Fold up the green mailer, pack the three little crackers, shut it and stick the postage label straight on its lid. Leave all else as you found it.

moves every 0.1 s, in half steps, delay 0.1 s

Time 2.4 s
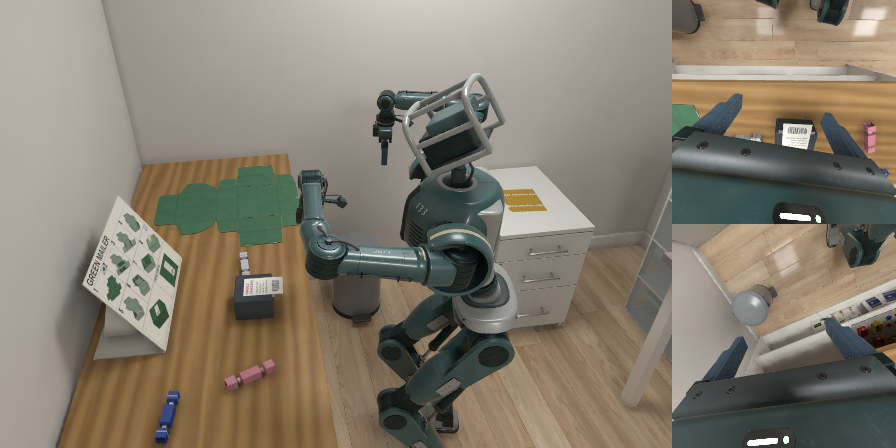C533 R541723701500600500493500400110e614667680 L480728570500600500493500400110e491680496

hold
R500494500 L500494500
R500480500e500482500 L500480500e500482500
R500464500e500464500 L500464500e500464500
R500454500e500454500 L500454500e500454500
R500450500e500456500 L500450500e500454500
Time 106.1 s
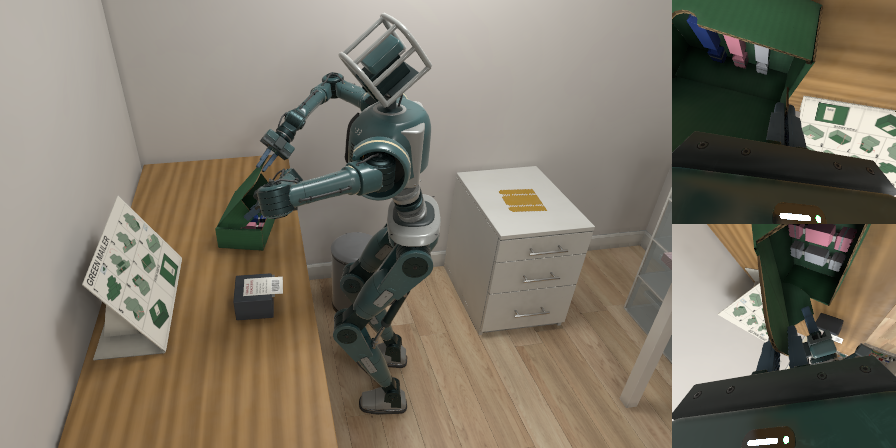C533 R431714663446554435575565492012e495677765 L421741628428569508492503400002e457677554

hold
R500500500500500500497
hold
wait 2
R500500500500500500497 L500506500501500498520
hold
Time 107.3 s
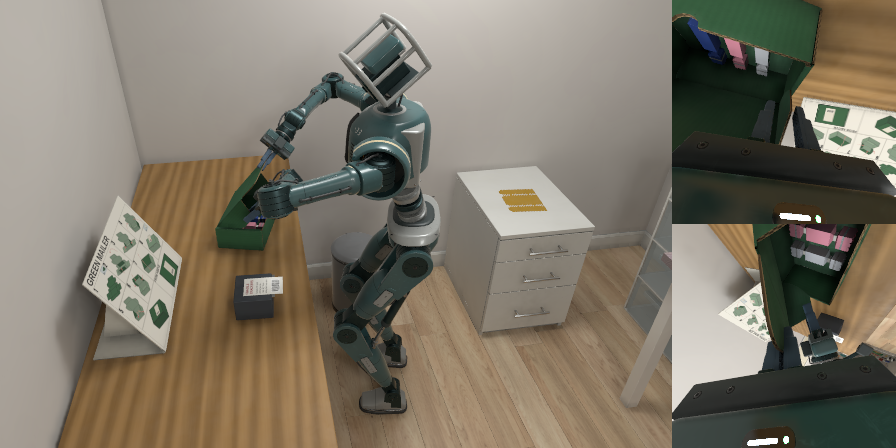C533 R431713663446554435575565492002e495677765 L422741628428569508491502400027e458677553

L538460447495538496500
L512484430491558495517
L496498432489564494500e615476383
L489504450492566493518e593476425
L477510480492566493500
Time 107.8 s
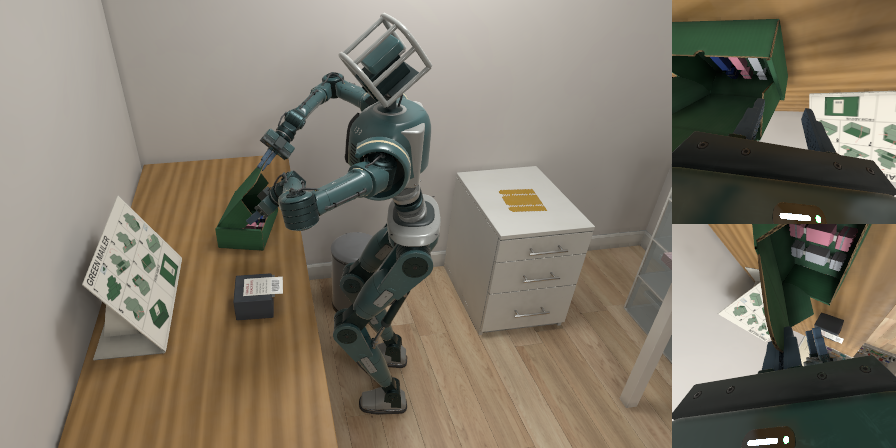C533 R431714663446553435575566492002e495677765 L429733613441574532450498413058e482669526

L470516503493564496518e500462506
L469516513493556496500
L472510510492548498500
L476510509492544498514e475504519
R502506501499500502500 L475514511493548496500e475540511
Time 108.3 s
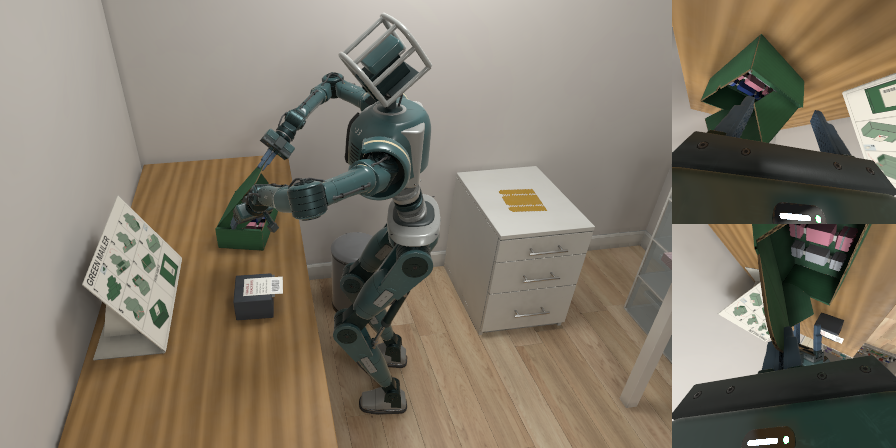C533 R431714663446553435575566492002e495677765 L423736614464578551416497446080e479661529

R506510500500500506500 L475516513493552496500
R515520499500500513500 L472518514493558496514
R528536498503500524500 L470520516491564495500
R537550497504500533500 L475530526494556494507
R539558498503500537500 L487546542497536497500
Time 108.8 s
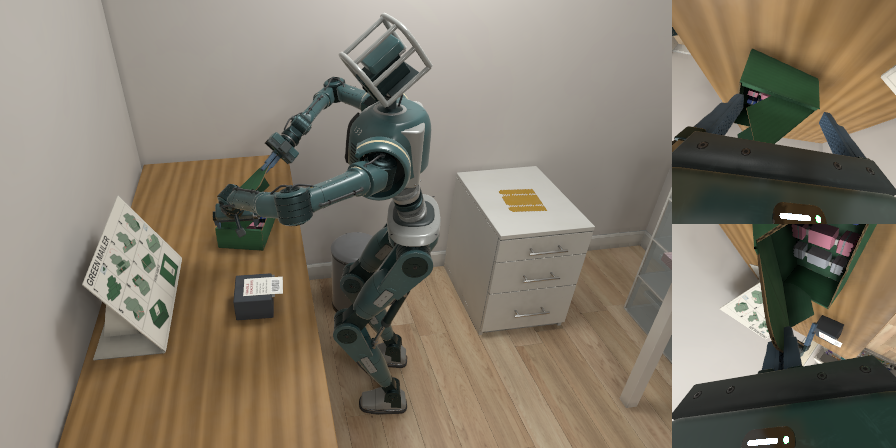C533 R435717662440548435567574493003e497684767 L415741617495583555400499493108e469671537

R536560499503500537500 L496552545498516499500
R532560498503500537500e531554501 L500544532499506502500e480516529
R528562498504502539500e558590489 L500532515
R523564499504502539500 L499528504
R520558502504502533500 L500522500
